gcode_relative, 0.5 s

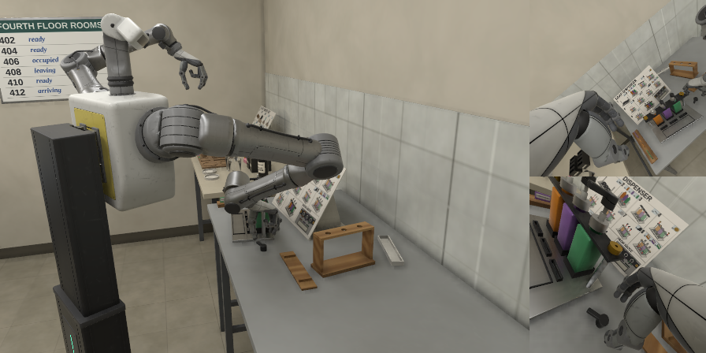R 485 -52 918, -1 0 -100, 99 -12 0, 60, tips 12 13 134, 25 88 135, 7 89 135, -11 43 71. L 532 418 1406, 0 0 -100, -82 57 0, 33, tips 14 -26 134, 25 -75 136, 7 -75 135, -11 -44 71. Base. Camera -400 -1092 1550, 62 72 -30, 75 -66 -3

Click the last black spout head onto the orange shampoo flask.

T1 G91 G1 X-0.8 Y-0.3 Z-13.8 A-0.1 B-0.1 C-0.2 S59.8
T1 M100 (thumb) 0.2 1.1 0.0
